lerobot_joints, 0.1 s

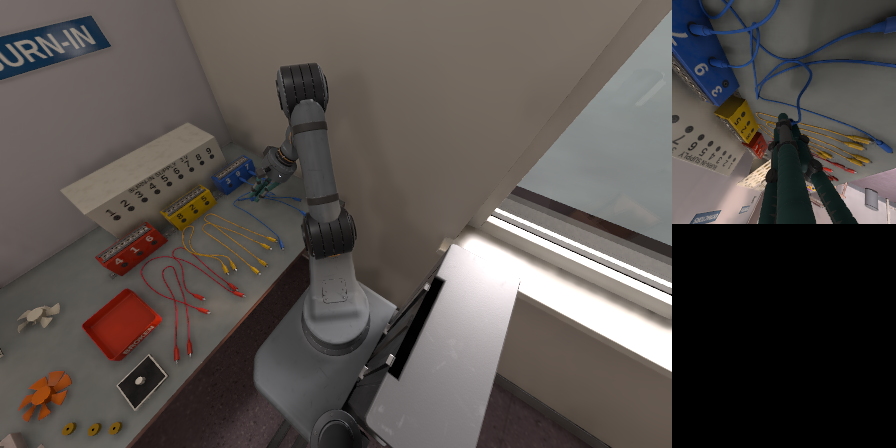R joints 48 -9 35 118 52 53 -64, 556 -194 82, 47 46 -76, -54 -53 -66, 13. Torso joints 702. Base. Camera -19 110 725, 33 -47 -82, -82 -58 0
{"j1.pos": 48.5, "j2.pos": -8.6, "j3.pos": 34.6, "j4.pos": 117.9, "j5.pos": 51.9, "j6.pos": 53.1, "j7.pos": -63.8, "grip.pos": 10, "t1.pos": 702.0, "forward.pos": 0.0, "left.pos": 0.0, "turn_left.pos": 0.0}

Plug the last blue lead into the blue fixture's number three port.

{"j1.pos": 45.0, "j2.pos": -4.9, "j3.pos": 35.6, "j4.pos": 128.7, "j5.pos": 82.0, "j6.pos": 50.4, "j7.pos": -81.6, "grip.pos": 0, "t1.pos": 702.0, "forward.pos": 0.0, "left.pos": 0.0, "turn_left.pos": 0.0}
